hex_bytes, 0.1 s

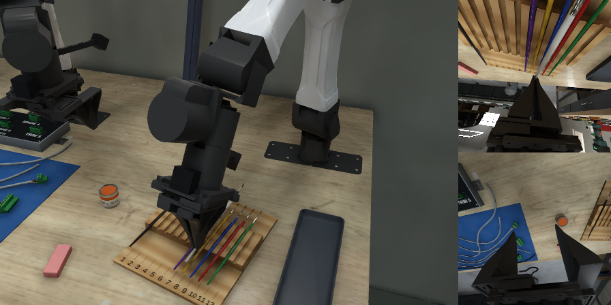R -269 349 612, 0 100 0, 95 0 -31, 75. L -40 427 400, -25 86 -44, 87 0 -49, 2. Camera 481, 0 56 83, 100 -1 0

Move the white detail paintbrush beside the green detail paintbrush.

80080080080080080000081B8B18037FE80C800FFF
